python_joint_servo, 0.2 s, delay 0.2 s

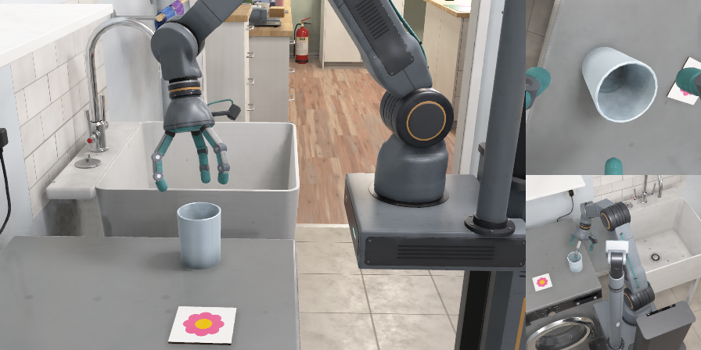R joints -10 27 106 6 65 -107, 483 156 149, -14 31 -94, 13 95 30, 112, tips 0 -64 147, 55 32 147, -55 32 147. Torso joints 520. Camera 329 1230 577, 3 -93 -36, -100 -3 0
arm.servo_j([-0.167, 0.465, 1.847, 0.109, 1.130, -1.867])
arm.gripper.move(0.112)
arm.move_thumb(0.000, -0.064, 0.147)
arm.move_index(0.055, 0.032, 0.147)
arm.move_middle(-0.055, 0.032, 0.147)
torso.move(0.520)

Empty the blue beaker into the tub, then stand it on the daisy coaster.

arm.servo_j([-0.191, 0.474, 1.854, 0.126, 1.104, -1.848])
arm.gripper.move(0.105)
arm.move_thumb(0.000, -0.058, 0.147)
arm.move_index(0.051, 0.029, 0.147)
arm.move_middle(-0.051, 0.030, 0.147)
